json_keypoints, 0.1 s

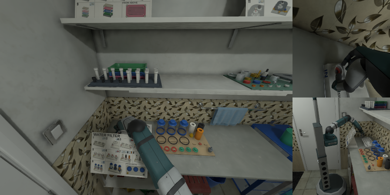R 741 234 46, 5 -11 -99, 89 46 0, 17, tips 17 25 106, 17 69 108, 6 43 74. Base. Camera 27 149 847, 83 -23 -50, -27 -96 0
{"arm": {"points": [734.3, 246.8, 165.2, 724.1, 225.5, 46.1, 756.9, 242.5, 46.0], "thumb": [16.9, 24.5, 106.2], "index": [16.9, 69.5, 108.2], "middle": [6.2, 43.4, 74.0]}, "base": [0.0, 0.0, 0.000]}

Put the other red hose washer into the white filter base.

{"arm": {"points": [734.4, 246.7, 175.1, 724.3, 225.7, 55.9, 756.9, 242.7, 55.9], "thumb": [16.7, 24.5, 106.3], "index": [16.7, 69.0, 108.1], "middle": [6.2, 43.1, 74.0]}, "base": [0.2, 0.0, 0.000]}
